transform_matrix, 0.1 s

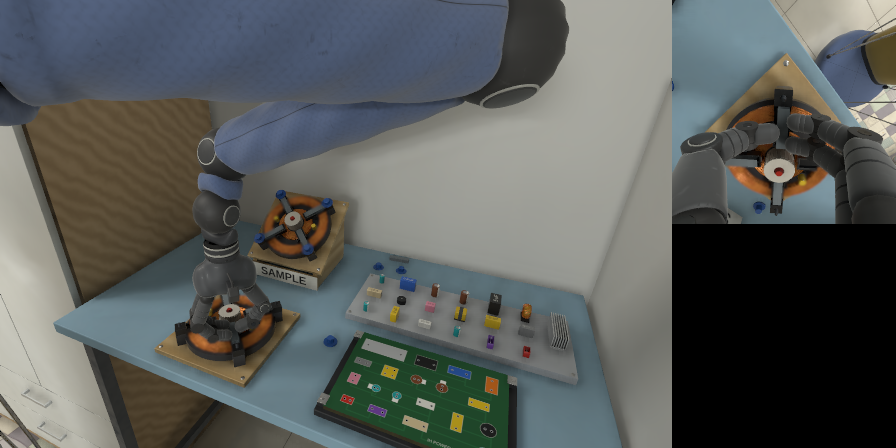R 476 -211 58, 1 1 -100, -82 58 0, 7, tips 0 -17 159, 15 13 160, -15 12 160. Base. Camera 87 -697 583, 76 48 -44, 54 -84 1
matrix: -0.578 -0.816 0.008 0.476 -0.816 0.578 0.013 -0.211 -0.016 0.001 -1.000 0.058; gripper: 0.007; thumb: 0.000 -0.017 0.159; index: 0.015 0.013 0.160; middle: -0.015 0.012 0.160
base: 0.000 0.000 0.000

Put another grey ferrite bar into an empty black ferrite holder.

matrix: -0.578 -0.816 0.009 0.477 -0.816 0.578 0.012 -0.210 -0.015 -0.001 -1.000 0.054; gripper: 0.000; thumb: 0.000 -0.012 0.156; index: 0.015 0.009 0.159; middle: -0.015 0.007 0.157
